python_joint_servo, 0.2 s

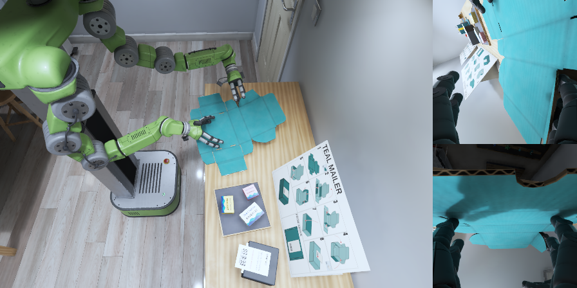R joints -26 -36 34 98 -5 -45 -59, 503 -38 879, 83 21 -52, -25 97 0, 126, tips 18 -75 147, 18 74 147, -18 74 147, -18 -74 147. L joints 13 16 34 41 100 -105 -77, 640 87 953, 27 -88 -39, 26 46 -85, 126, tips 19 81 144, 18 -74 147, -18 -74 147, -18 89 140. Torso joints 736. Base. Camera 495 -696 1867, 1 51 -86, 100 -3 -1
right.servo_j([-0.460, -0.624, 0.586, 1.703, -0.091, -0.777, -1.027])
right.gripper.move(0.126)
right.move_thumb(0.018, -0.075, 0.147)
right.move_index(0.018, 0.074, 0.147)
right.move_middle(-0.018, 0.074, 0.147)
right.move_ring(-0.018, -0.074, 0.147)
left.servo_j([0.220, 0.274, 0.600, 0.722, 1.742, -1.824, -1.339])
left.gripper.move(0.126)
left.move_thumb(0.019, 0.081, 0.144)
left.move_index(0.018, -0.074, 0.147)
left.move_middle(-0.018, -0.074, 0.147)
left.move_ring(-0.018, 0.089, 0.140)
torso.move(0.736)
base.move(0.000, 0.000, 0.000)

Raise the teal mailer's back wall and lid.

right.servo_j([-0.456, -0.618, 0.577, 1.685, -0.082, -0.767, -1.038])
right.move_thumb(0.021, -0.069, 0.149)
right.move_index(0.018, 0.076, 0.146)
left.servo_j([0.217, 0.193, 0.652, 0.799, 1.760, -1.861, -1.361])
left.gripper.move(0.124)
left.move_thumb(0.019, 0.072, 0.148)
left.move_ring(-0.018, 0.079, 0.145)
